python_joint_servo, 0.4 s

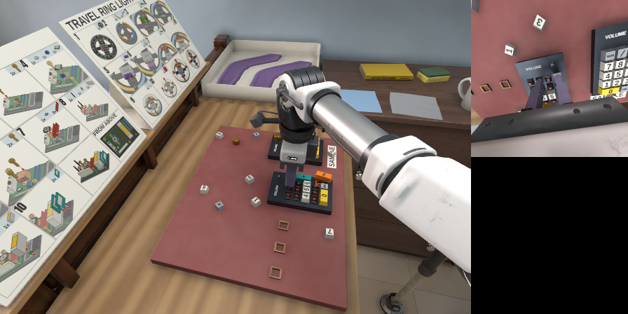R joints -67 107 82 123 72 87 -58, 632 22 931, 0 0 -100, 4 -100 0, 24. Torso joints 570. Camera 606 467 1387, 25 -70 -67, -96 -28 -6
arm.servo_j([-1.175, 1.865, 1.434, 2.144, 1.252, 1.519, -1.017])
arm.gripper.move(0.024)
torso.move(0.570)

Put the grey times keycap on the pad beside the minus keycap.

arm.servo_j([-1.156, 1.900, 1.456, 2.025, 1.231, 1.531, -1.129])
